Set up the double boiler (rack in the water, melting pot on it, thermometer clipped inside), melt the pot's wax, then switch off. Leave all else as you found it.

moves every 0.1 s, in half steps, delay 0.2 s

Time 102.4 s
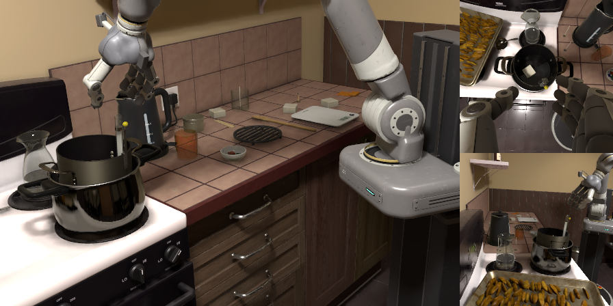C522 R433578539465587535571500570069t500453676i530545678m500546678r470545678e550517546

hold
hold
hold
hold
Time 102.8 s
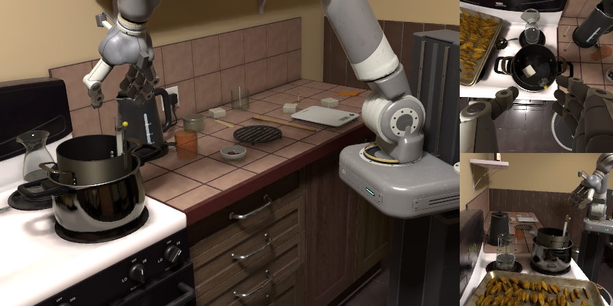C522 R433578539465587535571500570069t500453676i530545678m500546678r470545678e550517546

hold
hold
hold
hold
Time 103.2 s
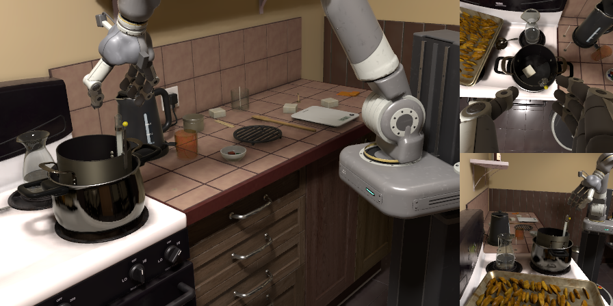C522 R433578539465587535571500570069t500453676i530545678m500546678r470545678e550517546

hold
hold
hold
hold
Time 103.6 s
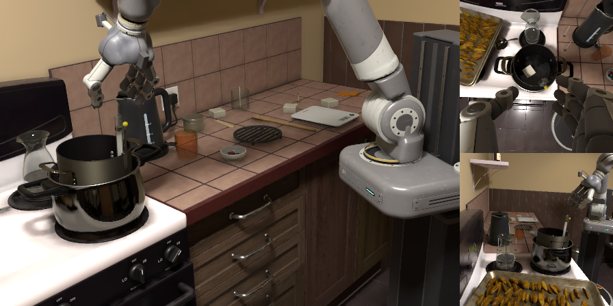C522 R433578539465587535571500570069t500453676i530545678m500546678r470545678e550517546

hold
hold
hold
hold
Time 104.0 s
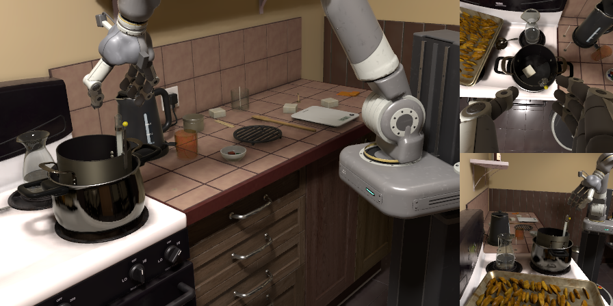C522 R433578539465587535571500570069t500453676i530545678m500546678r470545678e550517546

hold
hold
hold
hold
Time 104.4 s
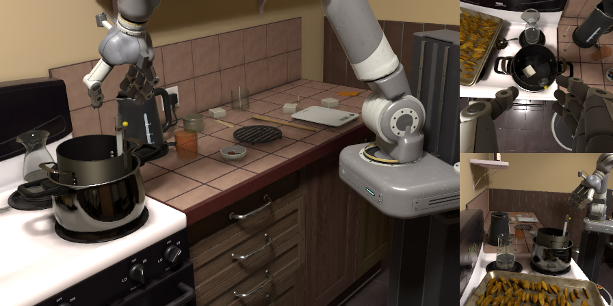C522 R433578539465587535571500570069t500453676i530545678m500546678r470545678e550517546

hold
hold
hold
hold
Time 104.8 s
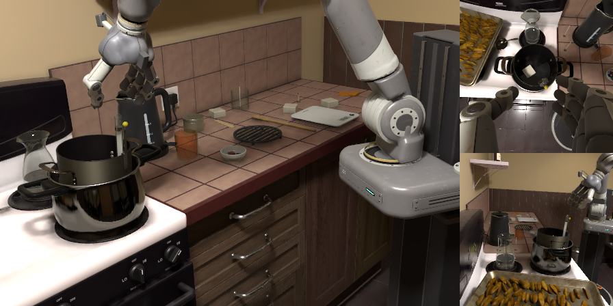C522 R433578539465587535571500570069t500453676i530545678m500546678r470545678e550517546

hold
hold
hold
hold
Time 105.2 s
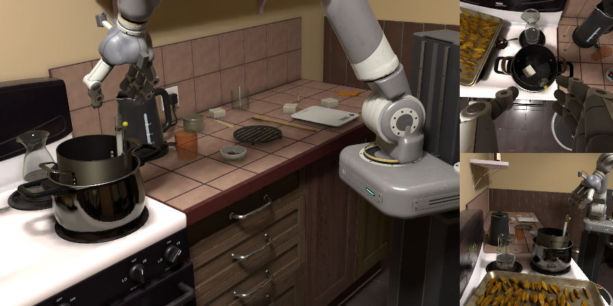C522 R433578539465587535571500570069t500453676i530545678m500546678r470545678e550517546

hold
hold
hold
hold
